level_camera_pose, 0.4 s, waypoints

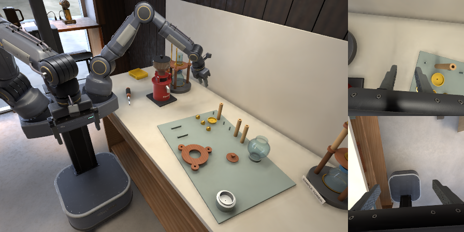R -292 463 510, 0 100 0, -80 0 -60, 110. L 201 583 1116, 33 91 25, 59 0 -81, 38. Base. Camera 781, 2 60 80, 100 -4 0
R427616378500600500420500440110 L550646529533591525559500419038 B500500500

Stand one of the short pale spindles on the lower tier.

L568661497556572541560500420038
